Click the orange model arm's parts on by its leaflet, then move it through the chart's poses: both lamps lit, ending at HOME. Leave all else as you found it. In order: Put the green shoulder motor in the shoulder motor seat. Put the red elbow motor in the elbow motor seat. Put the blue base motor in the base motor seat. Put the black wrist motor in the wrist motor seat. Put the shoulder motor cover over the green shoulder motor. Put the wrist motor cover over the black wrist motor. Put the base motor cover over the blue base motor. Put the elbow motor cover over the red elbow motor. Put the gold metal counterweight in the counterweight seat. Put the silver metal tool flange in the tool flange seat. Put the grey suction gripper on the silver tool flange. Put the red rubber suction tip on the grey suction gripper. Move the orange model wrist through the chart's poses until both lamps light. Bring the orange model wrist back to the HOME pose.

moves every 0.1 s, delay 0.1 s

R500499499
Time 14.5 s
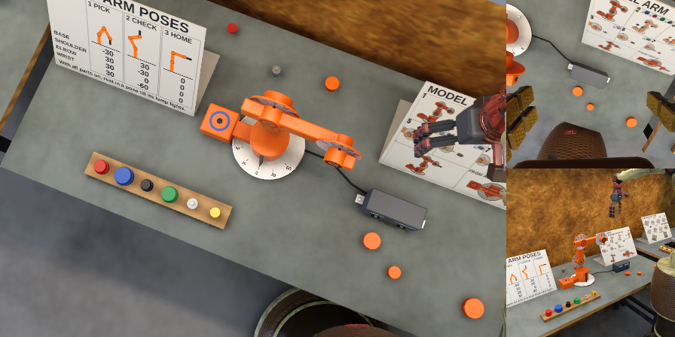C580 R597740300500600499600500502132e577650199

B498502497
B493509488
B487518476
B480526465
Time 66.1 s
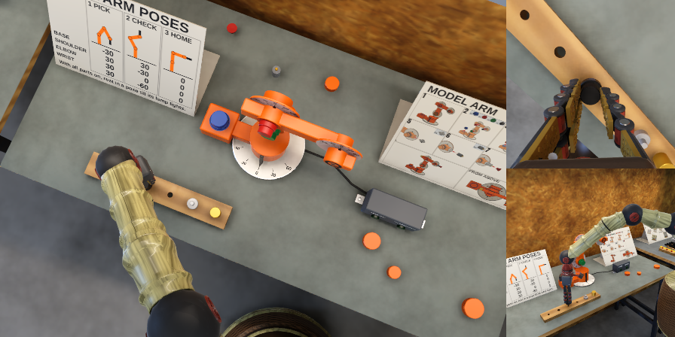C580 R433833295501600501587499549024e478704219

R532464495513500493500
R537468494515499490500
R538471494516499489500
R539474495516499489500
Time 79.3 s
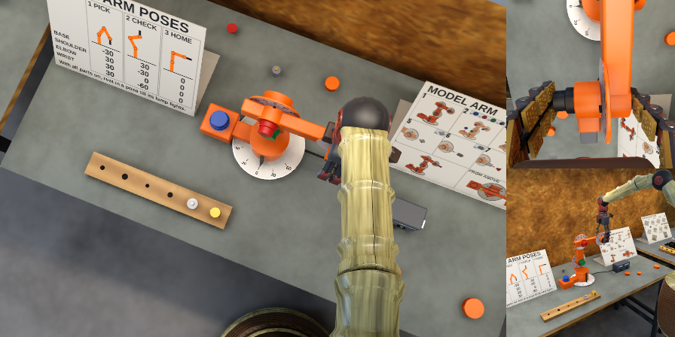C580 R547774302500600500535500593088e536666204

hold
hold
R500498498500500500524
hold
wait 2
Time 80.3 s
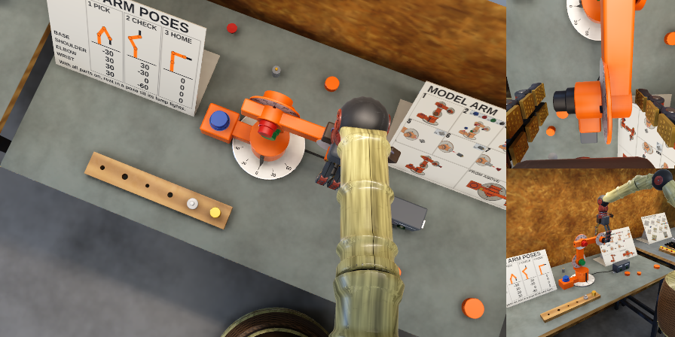C580 R547774302500600500535500594112e536666204

R501494499
R501484499
R501473498
R502465497500501501500
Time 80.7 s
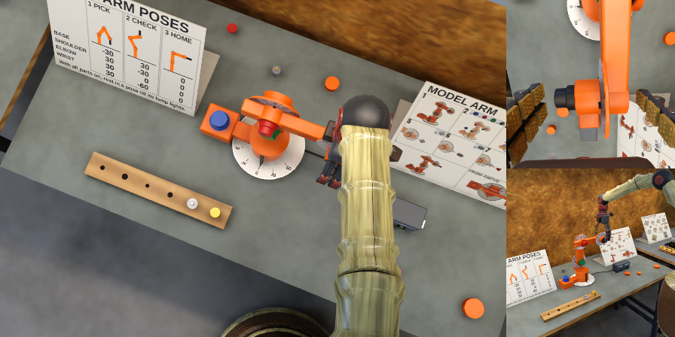C580 R547770302500600500535500594112e536666204

R510470493500503501500
R525485485499508500500
R535505477498513500500
R537521474498516501500
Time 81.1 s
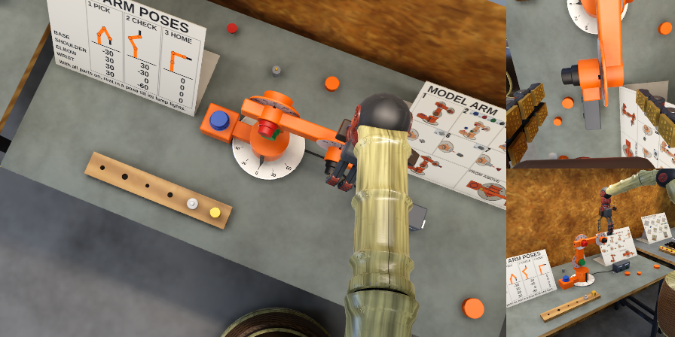C580 R554762298500600499543501590112e537662199

R532533474498518501500
R525541475498518500500
R518544476498518499500
R512546476499518499500
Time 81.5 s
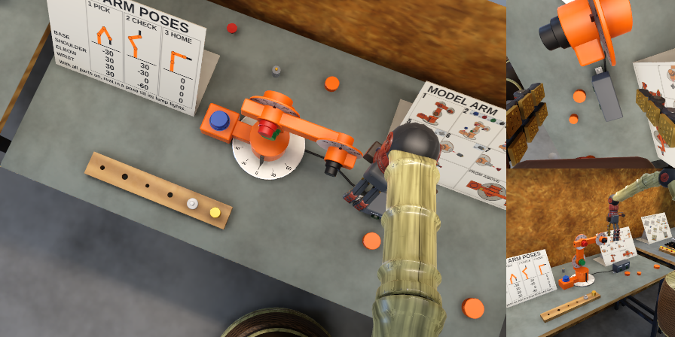C580 R566777288498600497564503577112e543663197

R509547476499518499500
R509547475500518499500
R510547474500517499500
R512545473501516498500
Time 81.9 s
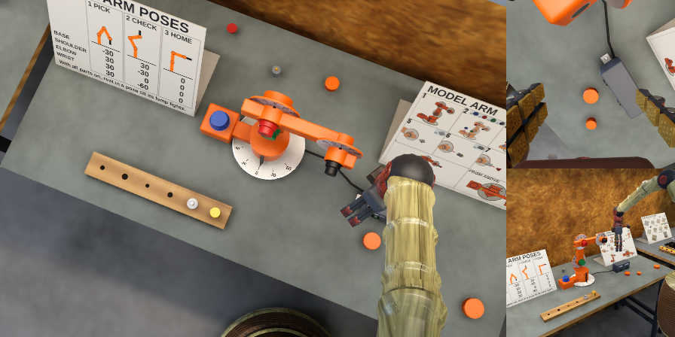C580 R570797279498600496582503557112e546666199

R515543472501516498500
R516542472501517499500
R517542473502516499500
R516542475502515499500
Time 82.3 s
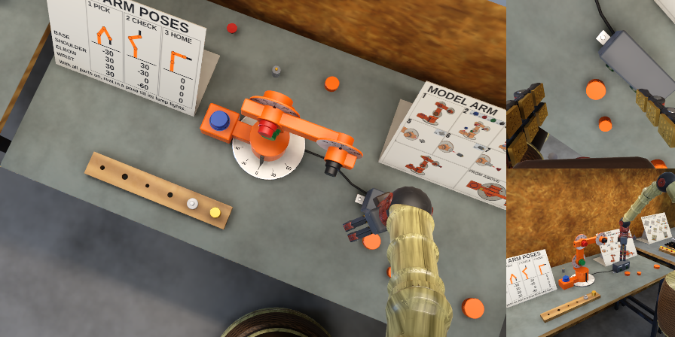C580 R576816268499600497593501536112e550670201

R514538479502512499500
R510533484501509499500
R507526489501505499500
R504521493501503499500
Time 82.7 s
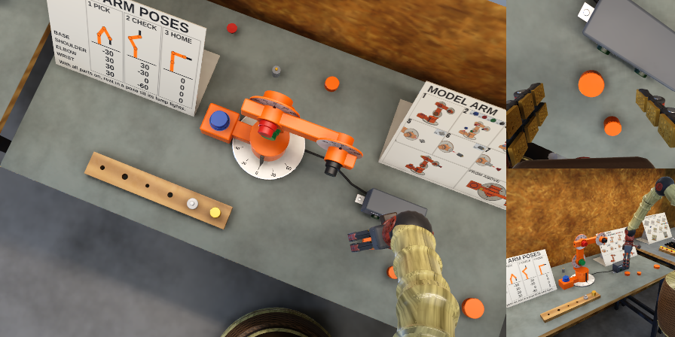C580 R581832261500600499598500520112e556676205

R502514496
hold
R500499499
hold
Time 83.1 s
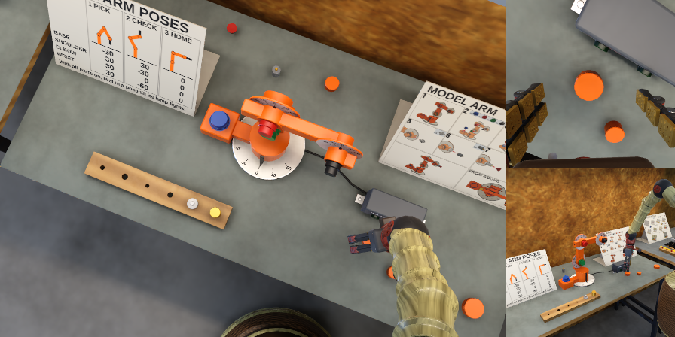C580 R581837260501600500598499519112e558680207

hold
hold
R500506499500500501460
R500514498500500501460
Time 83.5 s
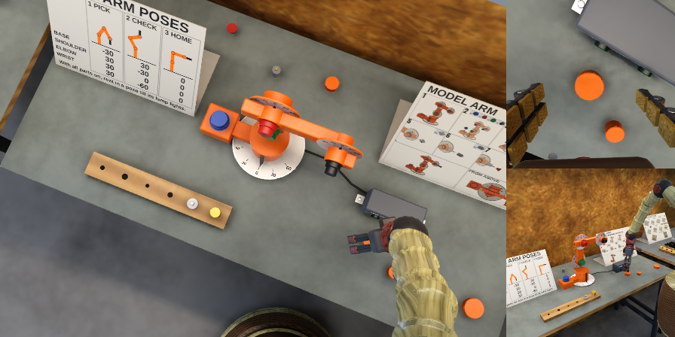C580 R581837259501600500598499519112e558679207

R500520498500500501460
R500520498
R499516498
R499511498501500500460
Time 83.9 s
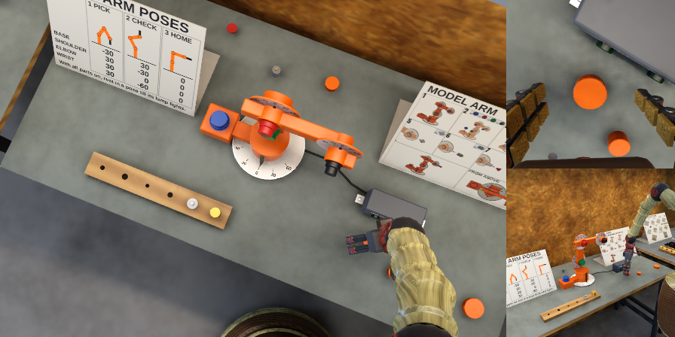C580 R581846259500600499598501519107e560685211

R500505499501500500461
hold
hold
R500498499
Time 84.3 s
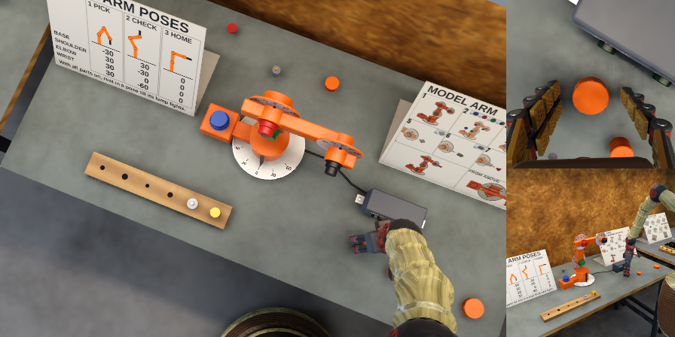C580 R581848259500600500598500519073e561687212

hold
hold
hold
R500498499500500500468
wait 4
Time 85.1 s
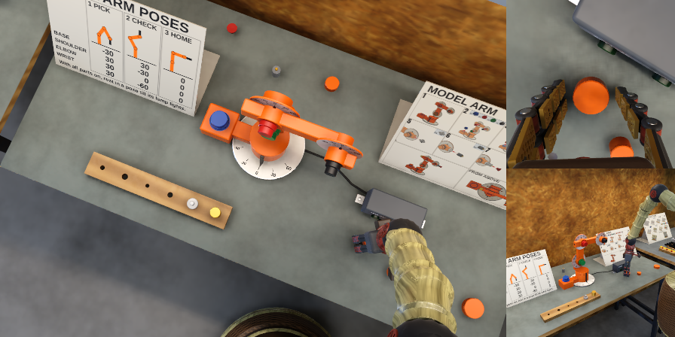C580 R581848259500600500598500519064e561687212

hold
hold
hold
hold
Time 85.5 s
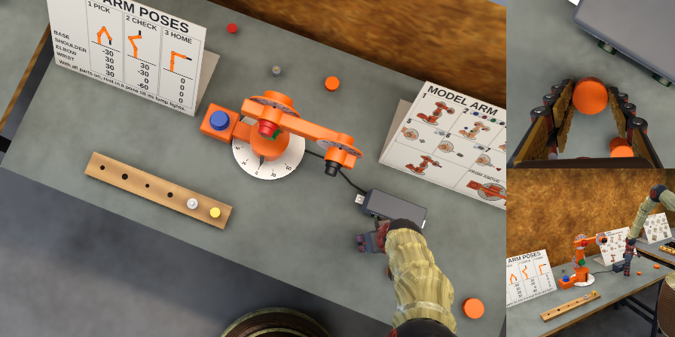C580 R581848259500600500598500519044e561687212

hold
R500497499
R500490499500500499500
R498480500
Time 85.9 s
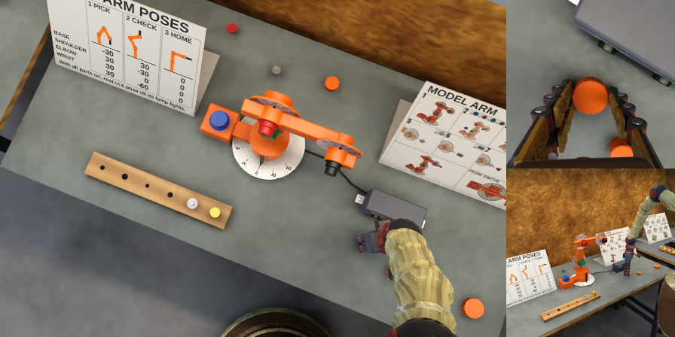C580 R581848259500600500598500519043e561687212

R492471503500499496500
R485468507500499493500
R477469511501498488500
R471471515502497484500
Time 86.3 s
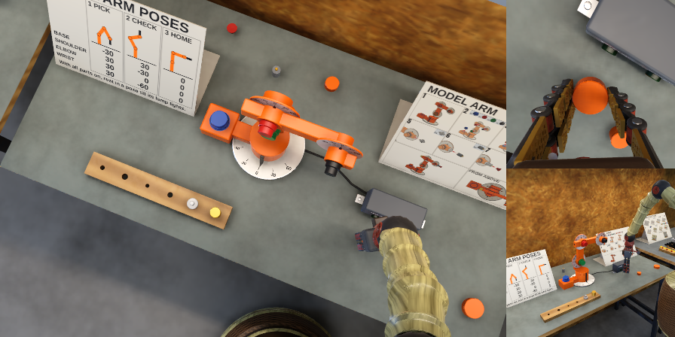C580 R578838261505600501598495519043e554680208

R466475518503495483500
R463478519504494483500
R462481519506493484500
R462483519509492486500
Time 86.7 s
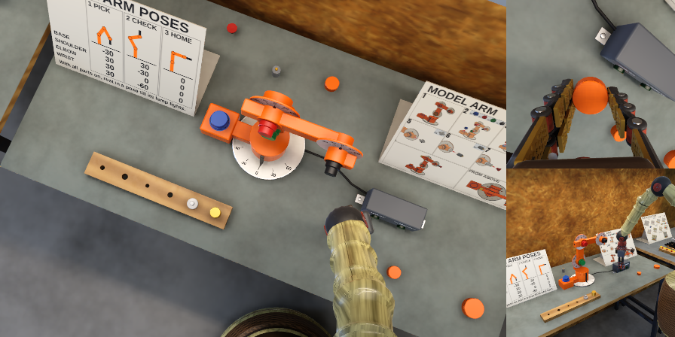C580 R564828268529596506592471525043e537675205

R463486519511491488500
R464488517513491490500
R466491516514491491500
R467492515515491493500e479509491
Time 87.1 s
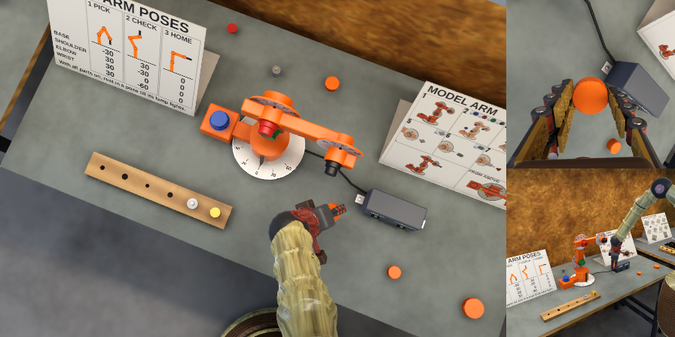C580 R549822276544586524581450530043e523676200

R470494514516491495500
R472495514517492496500
R474496513518493497500
R475495512518493497500
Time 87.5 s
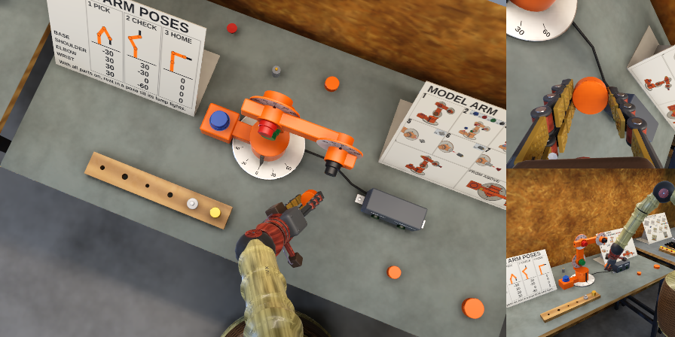C580 R535820283547574547573437526043e515681195

R477496511518493498500
R478496511519494498500
R479496512519495498500
R480496512519495498500
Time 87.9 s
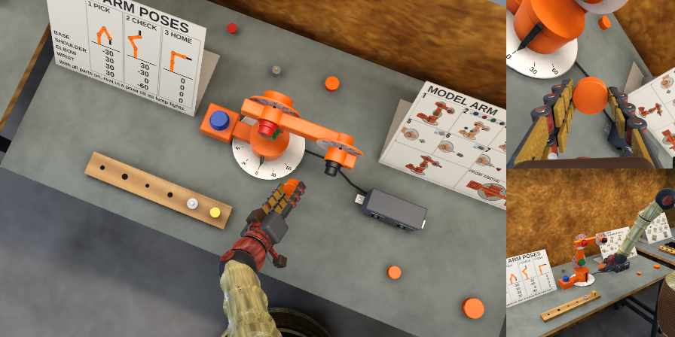C580 R525819289544557569568429515043e511689190

R482495512519495499500
R483495511519496499500
R484495512519497499500
R485496513519497499500
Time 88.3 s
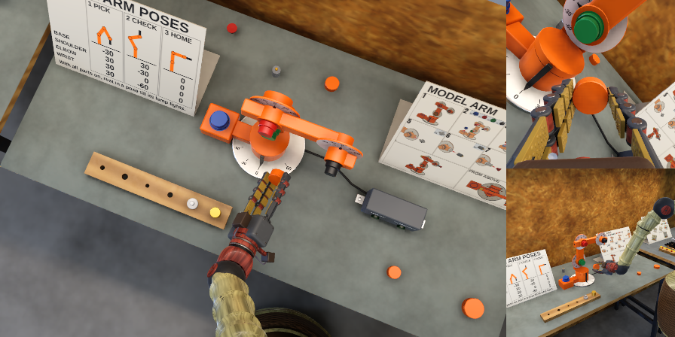C580 R516817295540536584567426500043e507700190

R487496514518497499500
R488495515517498499500
R491495517515499499500e488529523
R494497520512499499500
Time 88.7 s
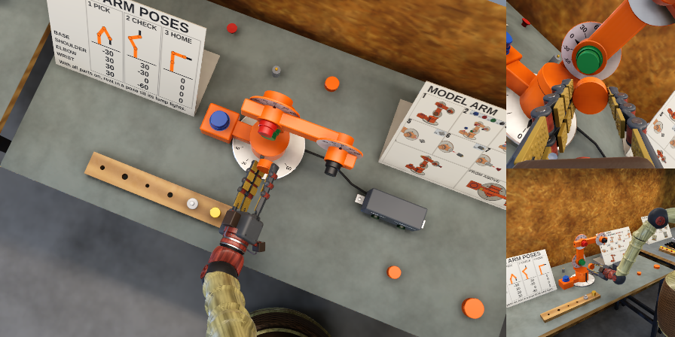C580 R509816301537512592566427483043e502713195

R499498520508499500500
R503498516505500500500
R504496508
hold
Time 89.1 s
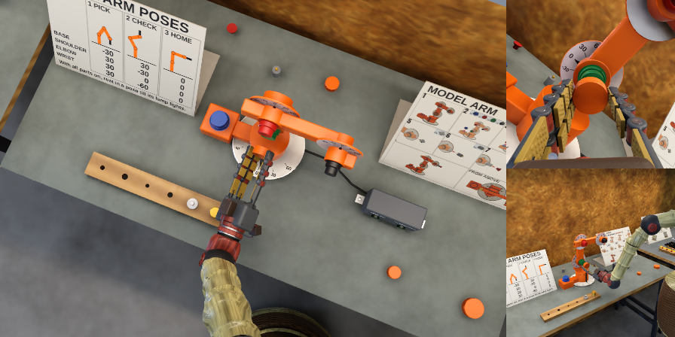C580 R507816310536500593566430474043e500721202

hold
hold
hold
R502498502
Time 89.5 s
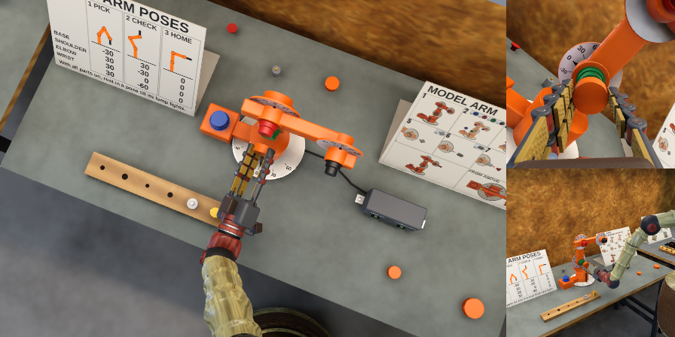C580 R507815310536500593566430474043e501722202

R503498503
R503498504500499500500
R503498504
R503497504500499500500
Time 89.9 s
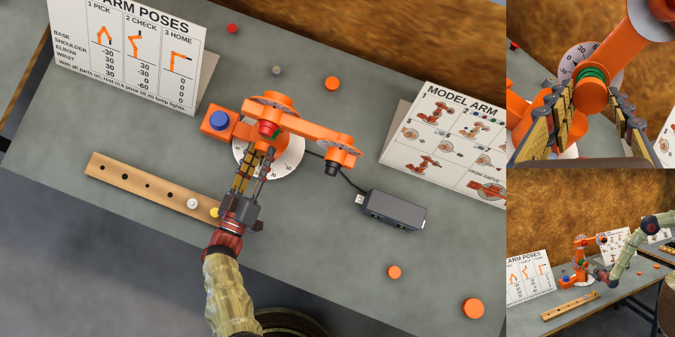C580 R508815312536500593566430474043e501722203

R503497504
R502498504
R502498504
R502498504
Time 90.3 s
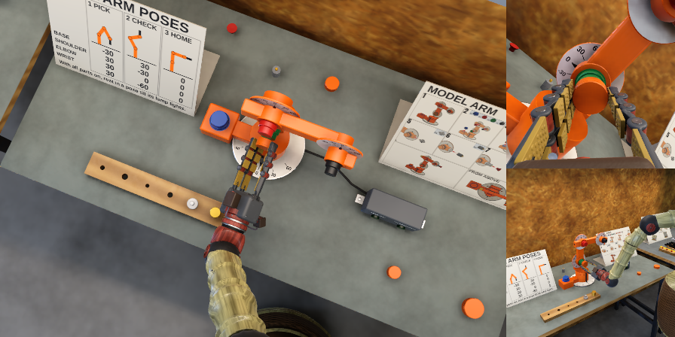C580 R509815314535500594566430475043e502722204

R503498504
R503498504
R503498504
R502497504
